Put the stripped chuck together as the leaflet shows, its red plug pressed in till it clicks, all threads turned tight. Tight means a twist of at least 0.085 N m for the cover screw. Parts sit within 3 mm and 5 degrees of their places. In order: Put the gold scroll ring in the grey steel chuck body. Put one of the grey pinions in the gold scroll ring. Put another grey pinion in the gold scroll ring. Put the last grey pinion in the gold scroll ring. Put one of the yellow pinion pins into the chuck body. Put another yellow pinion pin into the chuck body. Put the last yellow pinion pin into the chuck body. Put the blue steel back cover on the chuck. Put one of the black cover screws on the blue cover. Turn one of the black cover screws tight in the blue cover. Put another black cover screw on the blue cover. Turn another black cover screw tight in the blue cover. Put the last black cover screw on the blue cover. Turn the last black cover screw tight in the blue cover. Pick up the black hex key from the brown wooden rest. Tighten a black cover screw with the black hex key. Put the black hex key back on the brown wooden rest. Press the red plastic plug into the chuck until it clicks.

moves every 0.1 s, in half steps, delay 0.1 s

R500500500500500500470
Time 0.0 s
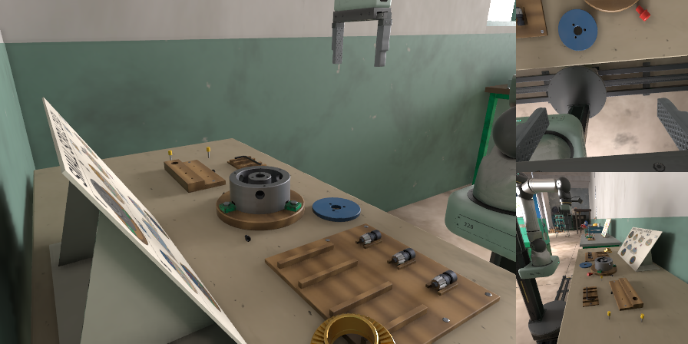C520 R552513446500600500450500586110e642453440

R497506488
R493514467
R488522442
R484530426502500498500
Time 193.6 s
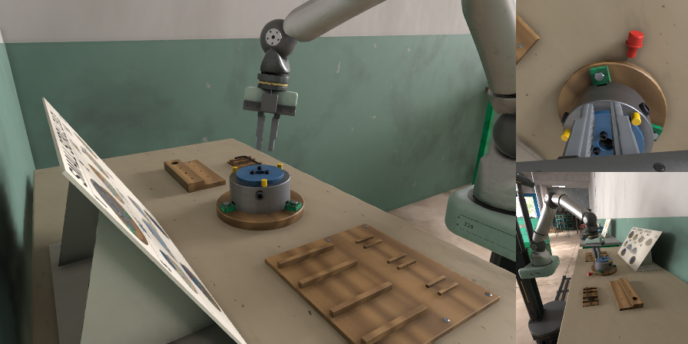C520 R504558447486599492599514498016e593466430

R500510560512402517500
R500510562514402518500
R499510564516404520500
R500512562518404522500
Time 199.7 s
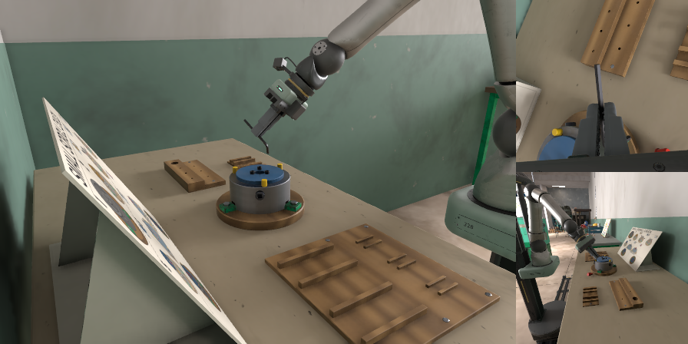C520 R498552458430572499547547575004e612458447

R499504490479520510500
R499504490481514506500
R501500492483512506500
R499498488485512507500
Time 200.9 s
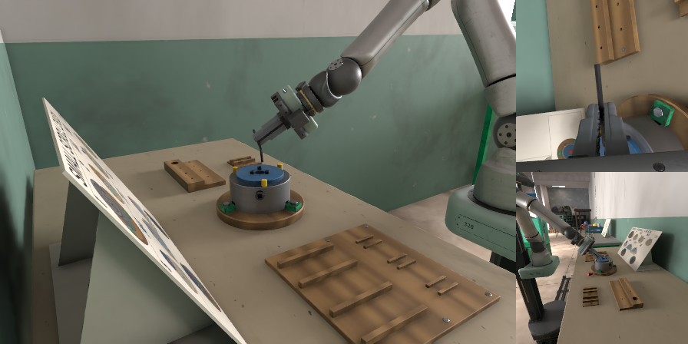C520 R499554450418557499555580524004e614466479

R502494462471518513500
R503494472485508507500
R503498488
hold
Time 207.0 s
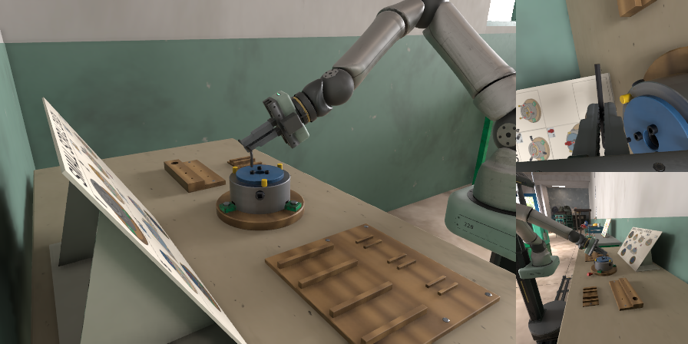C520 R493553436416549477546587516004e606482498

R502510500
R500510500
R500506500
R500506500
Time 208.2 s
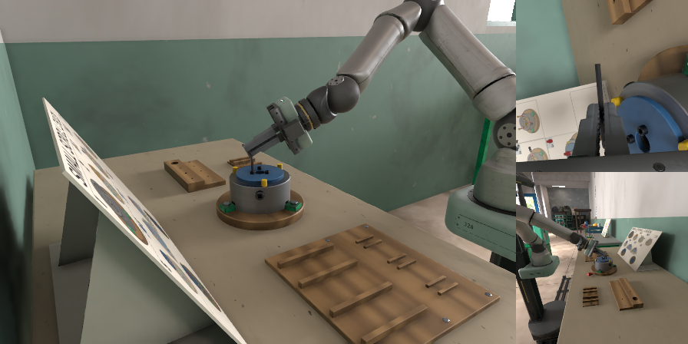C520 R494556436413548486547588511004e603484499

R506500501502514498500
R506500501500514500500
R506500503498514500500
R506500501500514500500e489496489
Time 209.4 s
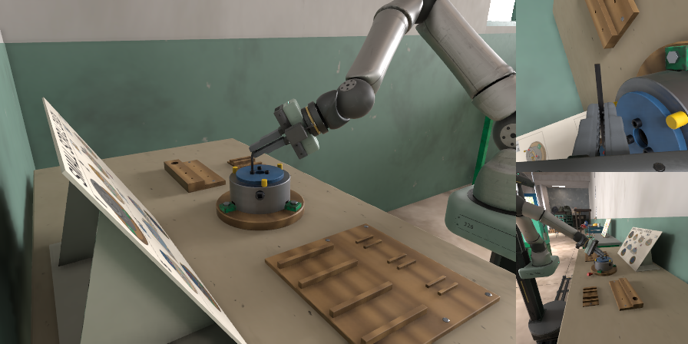C520 R497556437413548510548588498004e598480489

R510500499500528500500e473498471
R510500499500526500500
R512502497500526500500
R512500497498526500500
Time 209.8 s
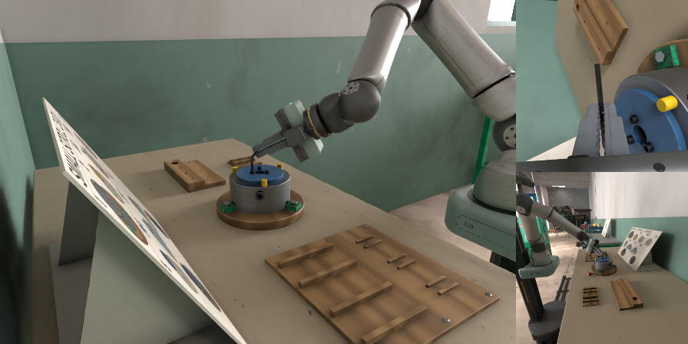C520 R499556437418548530547588488004e592479482

R508500497498516500500
R504500498500506500500
hold
hold
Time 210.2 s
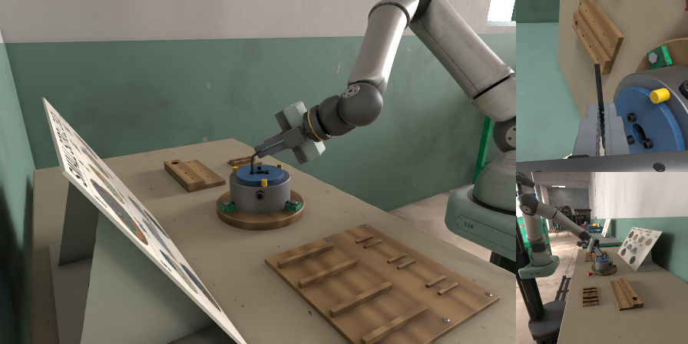C520 R500556436421548538545588483004e589479477

R500500500500496500500
R498498500502492500500
R496496502502490500500
R498492502500492500500
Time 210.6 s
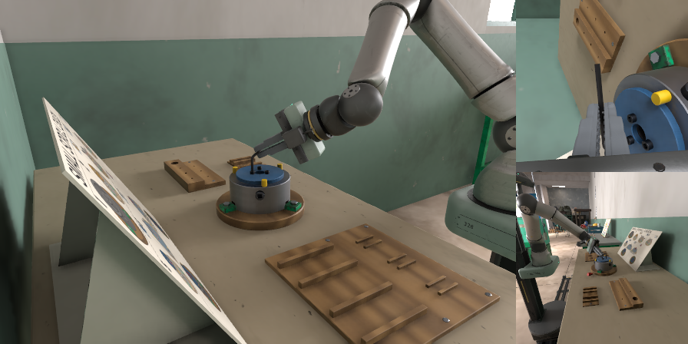C520 R500556436420548536546588485004e589478478

R506482501500504500500
R516478500500516498500
R529488495500530498500e487494469
R543496494500538500500e474500461
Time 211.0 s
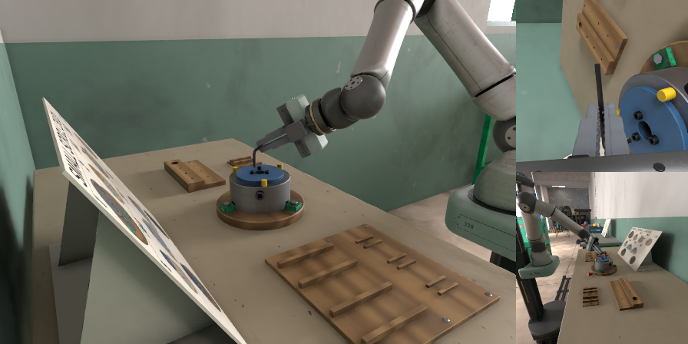C520 R502552437423548541545587482004e592476477

R541500492500532500500
R533498495502522502500
R516500498502512502500
hold
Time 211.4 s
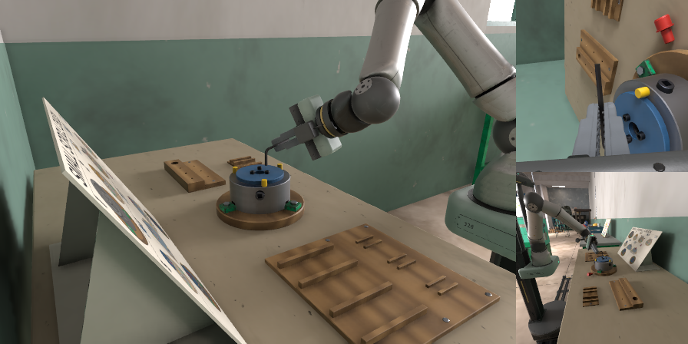C520 R510552435432547556540588474004e587475469

hold
R500508500
R500516500
R500514500500498498500
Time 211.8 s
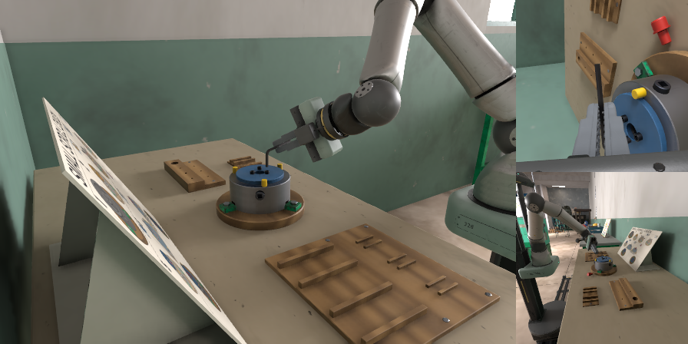C520 R510553435433547557539588473004e587476468

R500508500
R500504500
R500504500
R500504500
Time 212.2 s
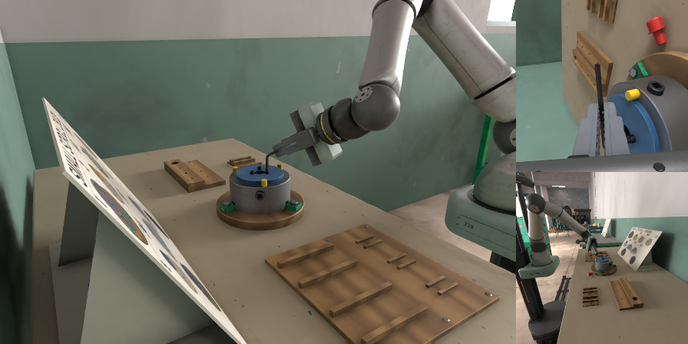C520 R510555435433548556540588474004e585477469

R500506500498502500500
R502506498498506500500
R504506498500510498500
R504504496502514498500
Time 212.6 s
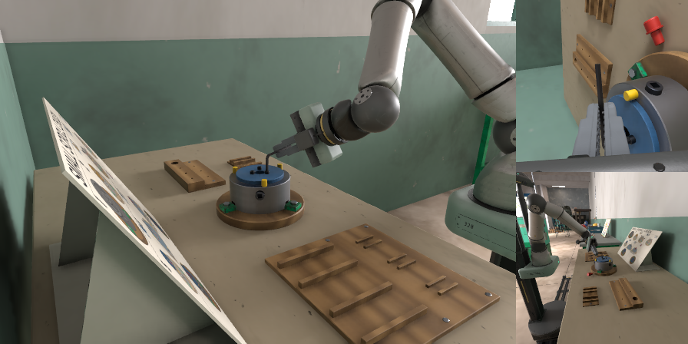C520 R510555435433548557539588472004e585477468

R504504496500514498500
R504504496500514498500e481514490
R504504496500514498500
R504502496500514498500
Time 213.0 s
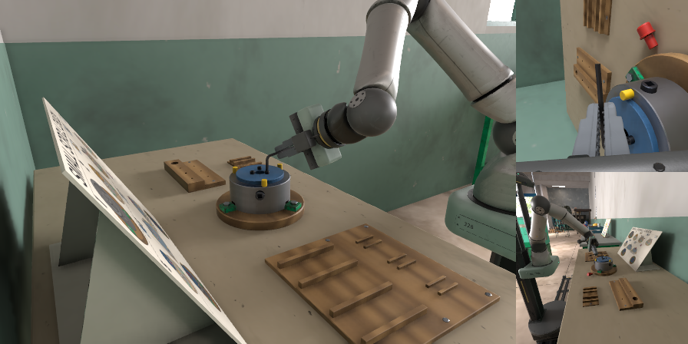C520 R511556435441547565536588468004e581479465

R505500494500514500500
R505500494500514500500
R504500496500514500500
hold
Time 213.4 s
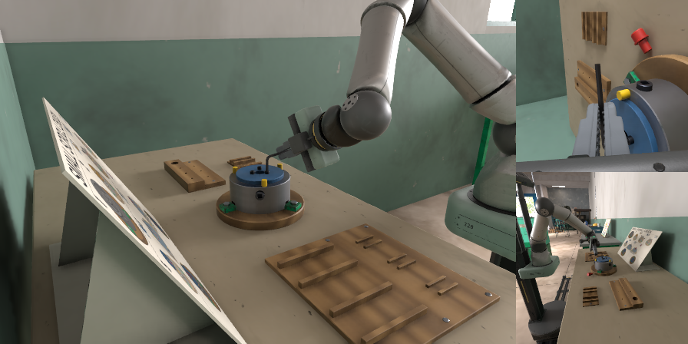C520 R512556434449547572532588464004e577481461

hold
hold
R504500496500512498500e492500479
R507500493500524498500e488498459
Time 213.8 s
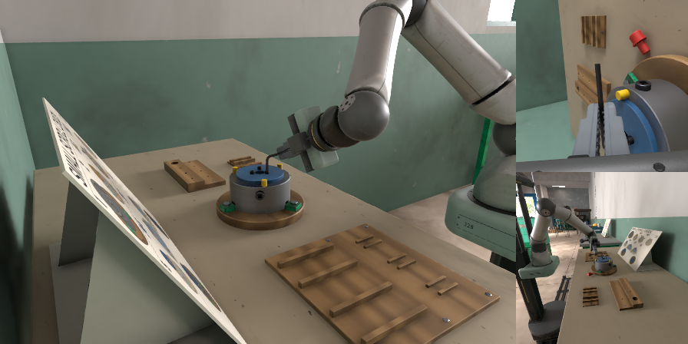C520 R512556433451548573531588463004e577482461

R507500491500528500500e489498451
R507502491500526500500e491500453
R507500491500526500500e493502453
R505500490498528500500e493502455
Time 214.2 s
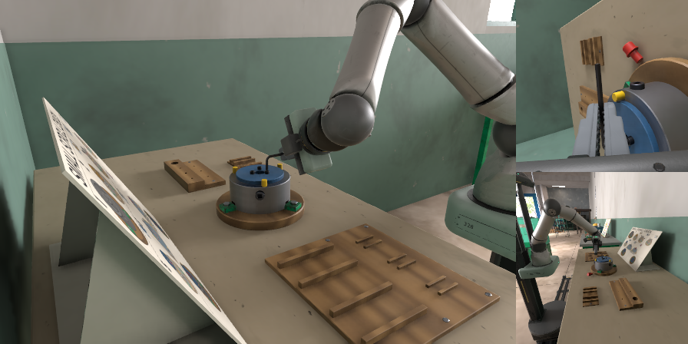C520 R514556432467547582523588458004e574482451

R505500488498528500500e490504457
R505500488500526500500e490506461
R503500492500516500500e495504475
hold
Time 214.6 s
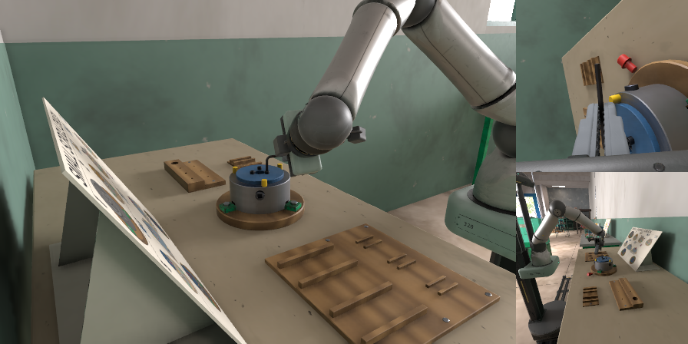C520 R515556430484548586514588454004e572482442

hold
R500500500500494500500
R500500504502488500500e517484496
R498496504502486500500
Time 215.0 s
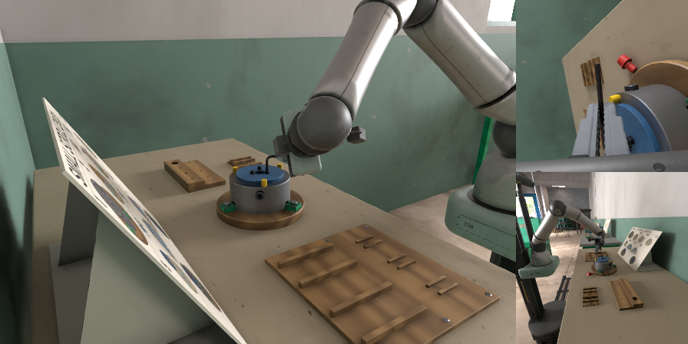C520 R515556430482547586515588455004e573482441

R498490504500490500500e523478494
R497478510493496505500
R496472518485502510500
R490484539468510521500
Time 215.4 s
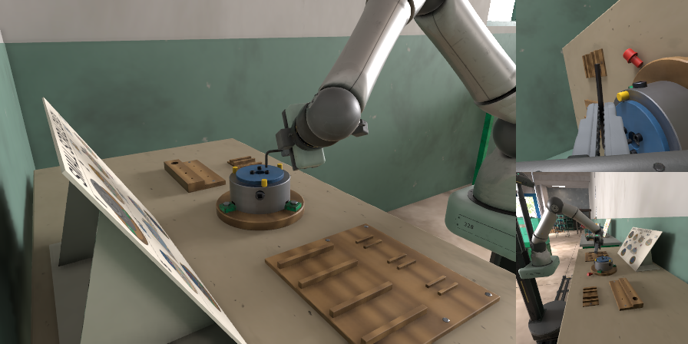C520 R514553432476549584515587453004e578477440

R484498555451516531500
R480512574440522534500
R477522584438526532500e563472575
R474528592439528530500e554484576
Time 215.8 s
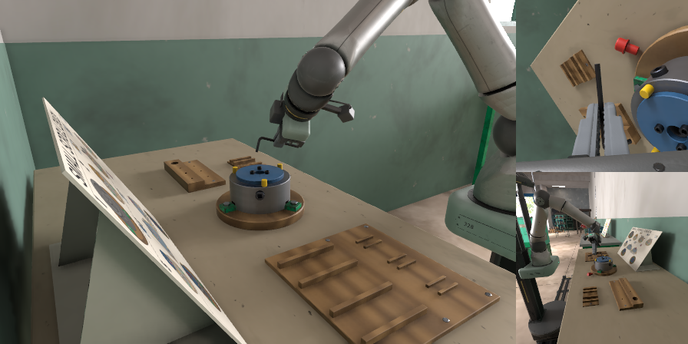C520 R510553445473572564489564424004e590469451

R474530596441528526500
R474532598441528522500
R474534598442530518500
R474534596442532514500e517540608
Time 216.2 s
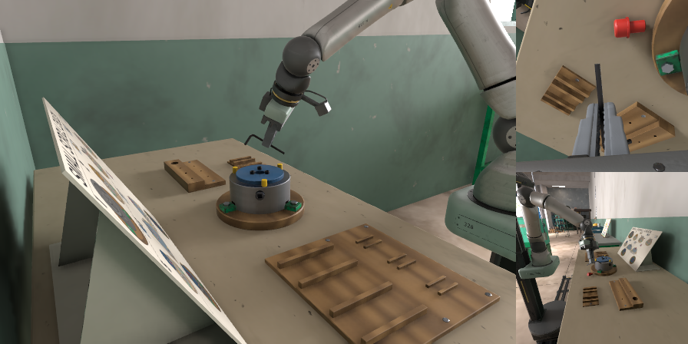C520 R505559464470588537465526410004e600468468

R474536594442532512500e514560622
R476538594441534508500e514576622
R477538586437534504500
R480538572440534500500
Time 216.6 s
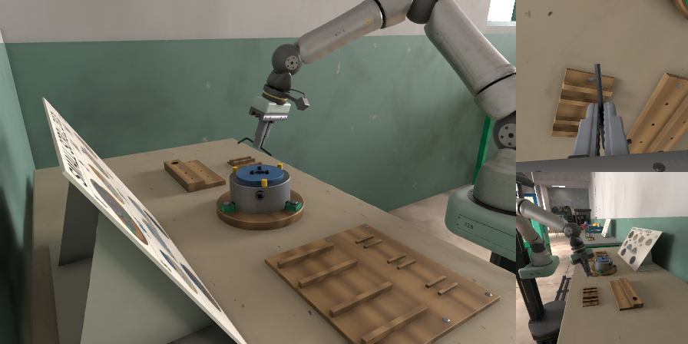C520 R499568487467594499439478424004e603480493

R484536559444532498500e505598587
R488538541456524497500e505596573
R493542531468516497500e500586554
R495538514484510498500e499554530
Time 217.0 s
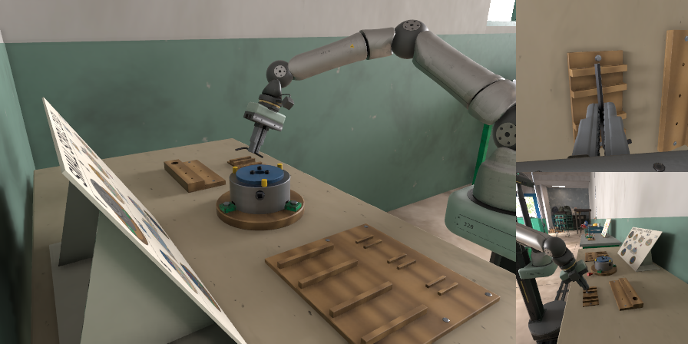C520 R495577499466589470425455452004e604501513

R498532504
R500518500
hold
hold
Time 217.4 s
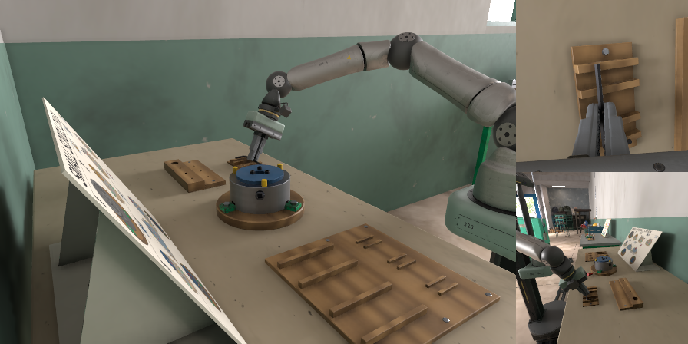C520 R495582500465588467424453456004e603509517

hold
R500500498500500498510
R500500498500500498508
hold
hold
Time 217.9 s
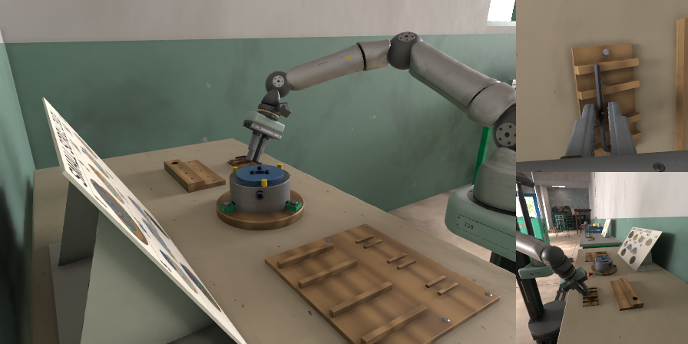C520 R495582500466588467423454456012e603509517

R506490505
R513470509
R524456500507500493500
R532456479518500480500
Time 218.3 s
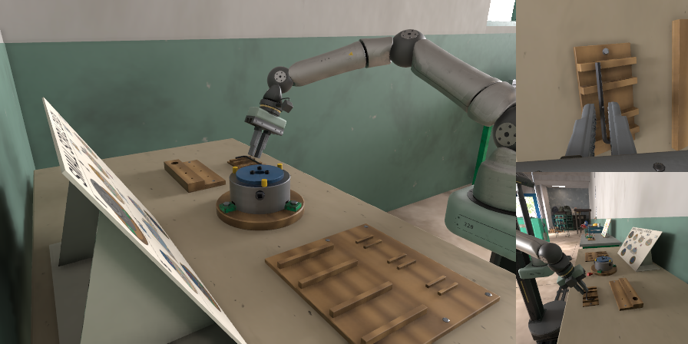C520 R497578502466588468423454456012e605507517

R535462451523510468500
R538468427524526462500
R539476414524540460500
R536480409522550466500
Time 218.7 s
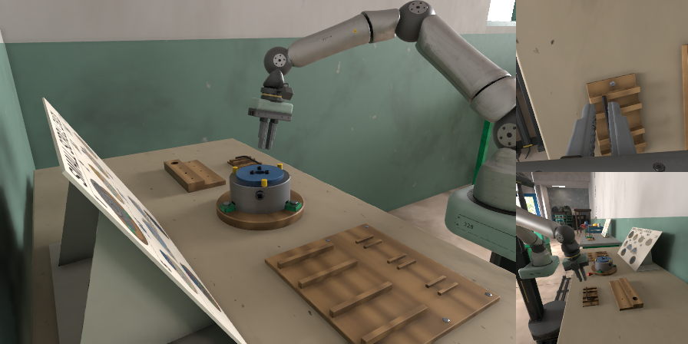C520 R505570489486598487410482461012e601491504

R534484407517558476500
R532490401510564485500
R528500406503564492500e494466441
R520512422500560498500e496478457
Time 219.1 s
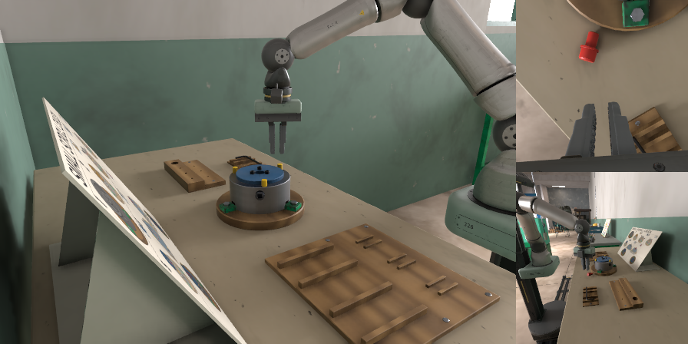C520 R513567468500600500400500504012e596477484

R514526447500548500500
R507536471500526500500
R503534490498510500500
R500518496498504500500
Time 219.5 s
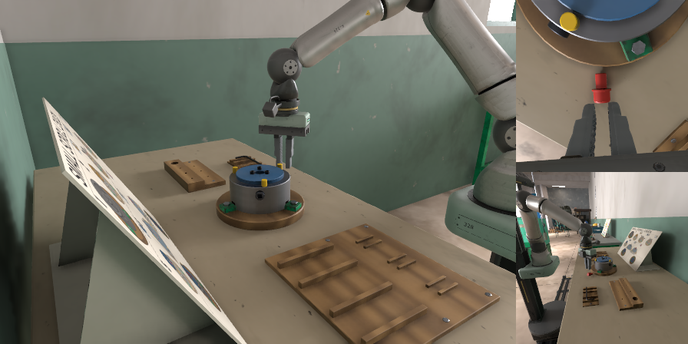C520 R515573458500600500406500533012e595474477

hold
hold
hold
R500498502500500500520
hold
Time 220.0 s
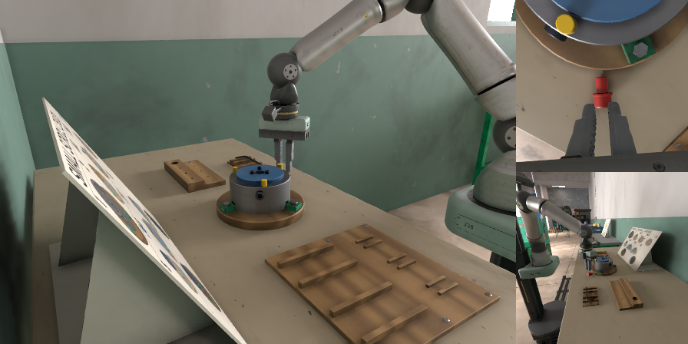C520 R515574458500600500406500534012e594475477

R500500500
hold
R500512500
R500532500
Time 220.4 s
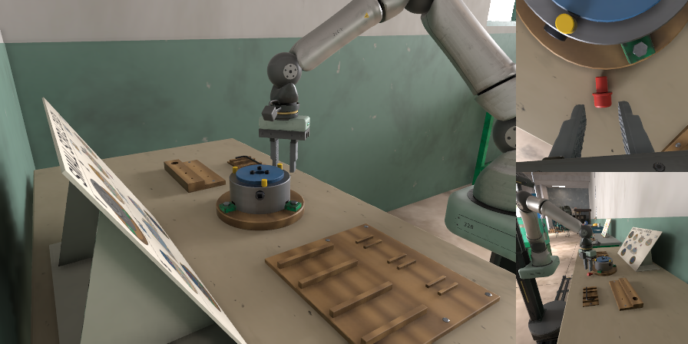C520 R515575458500600500406500534032e594475477

R500542500
R500540500
R500528502
R500512500
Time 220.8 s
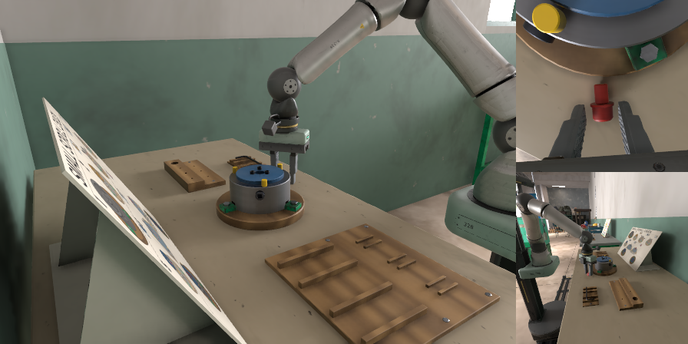C520 R515583458500600500406500534032e591478478

hold
hold
hold
R500500500500500500468
hold
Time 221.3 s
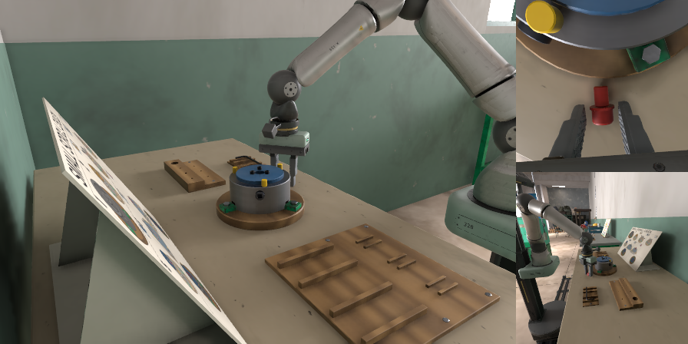C520 R515584458500600500406500534032e590478478

hold
hold
R500494500500496500500
R500482500500490500500
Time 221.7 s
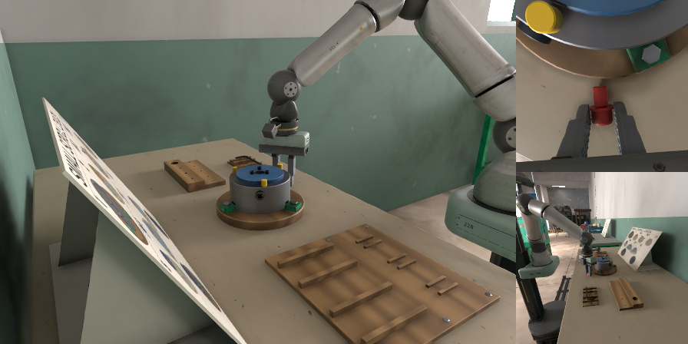C520 R515584458500600500406500534023e590478478

R500478500500470500500
R502488498500440500500
R504498498500416500500e505516533
R506500499500406500500
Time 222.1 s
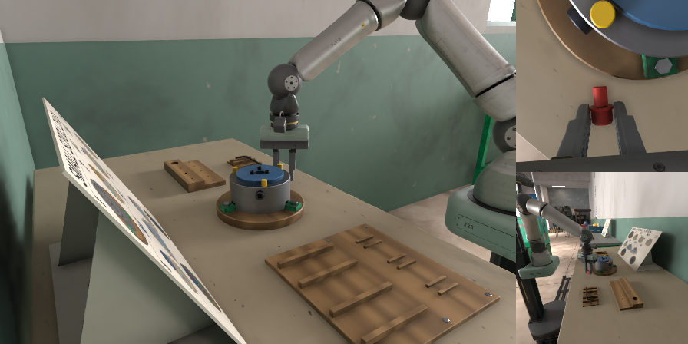C520 R516580458500600500400500501023e592478480

R506500501500402500500
R506500499500402500500
R506500499500412500500e502524536
R502502498500428500500
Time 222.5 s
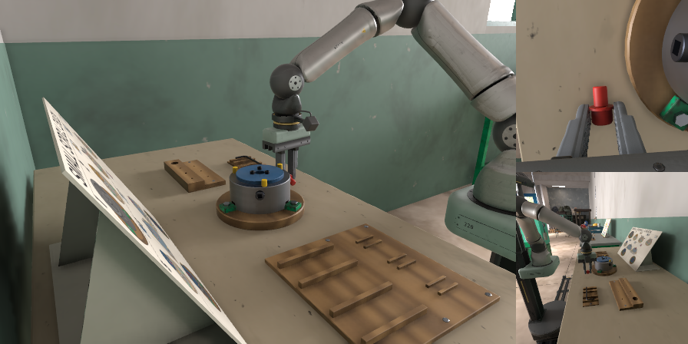C520 R517580458500600500420500440023e593482487

R502508500500450500500
R500518500500476500500
R500520502
hold
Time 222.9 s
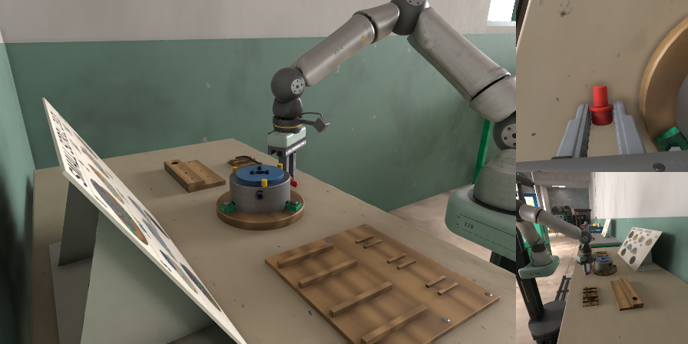C520 R517583458500600500450500414023e592486492

R500502498500500500500
hold
hold
R500500500500500500510
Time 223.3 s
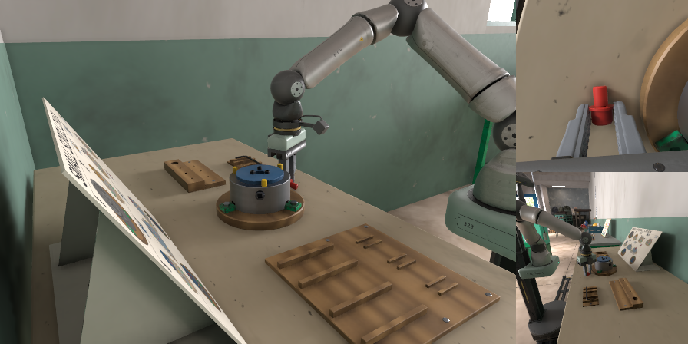C520 R517584457500600500450500414023e591487492

R500500500500500500509
hold
hold
R500490500500500502500
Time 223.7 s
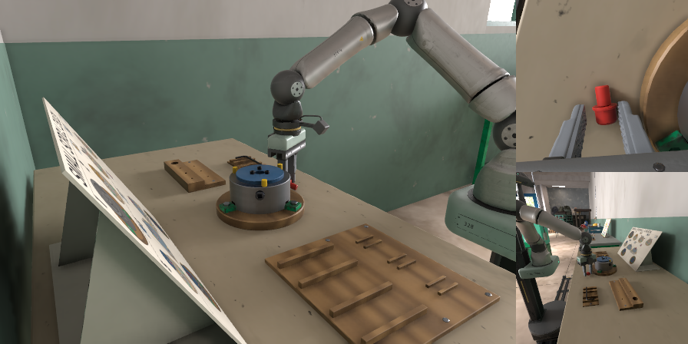C520 R517584457500600500450500413032e591487492

R500472500502500502500
R504464500507500513500
R504468498515500528500
R509472495524500541500
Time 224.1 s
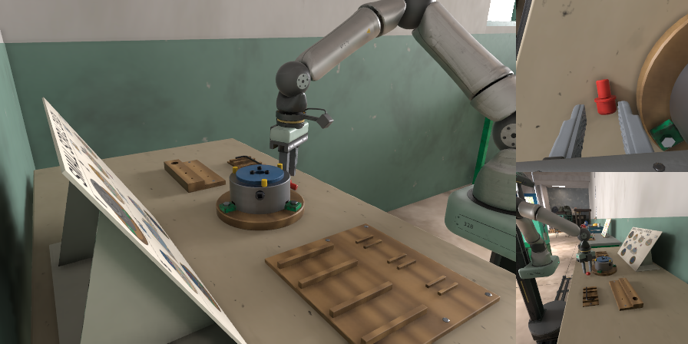C520 R518578458493600504450500414032e595483491

R513474491529500547500e563416412
R517476490529500549500e557424397
R515484491528500545500e540442402
R511496495521500534500
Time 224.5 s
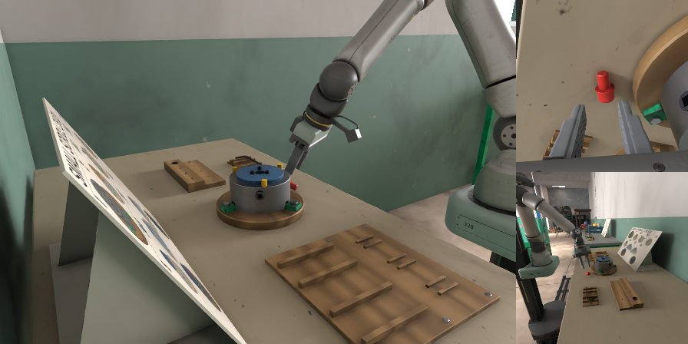C520 R520573456463590522450500413032e608466473

R504510496512500521500
R500516498505500511500
hold
hold
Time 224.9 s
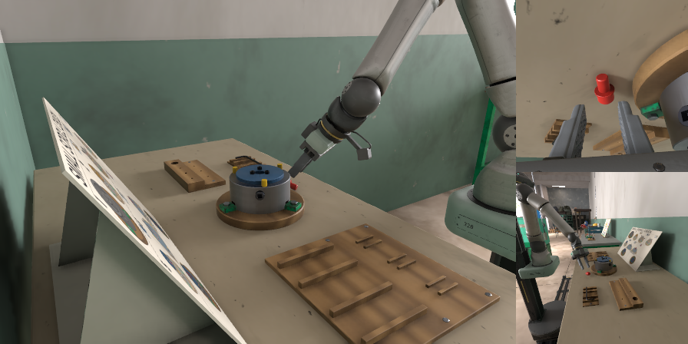C520 R522575455447579531450500413032e609462464

hold
R498520498500494500496
R498542496500486500500
R498546498
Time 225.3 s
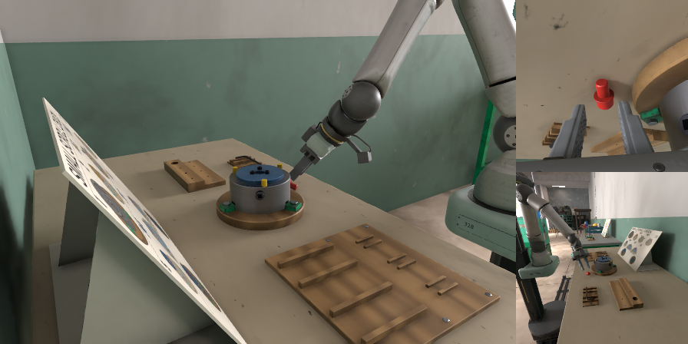C520 R521578455446579529453500412028e607463466

R500534498500496500500
R500520498
hold
R500500500
